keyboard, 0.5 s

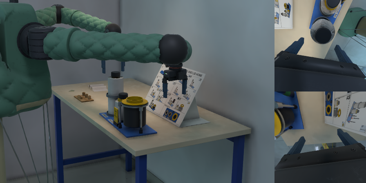R 186 516 2024, 0 100 0, 82 0 58, 110. L -129 445 2263, 0 100 0, -86 0 -51, 104. Base. Camera 697, 0 24 97, 100 0 0

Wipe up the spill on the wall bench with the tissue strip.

L> a41 f23 w113 q13 z4
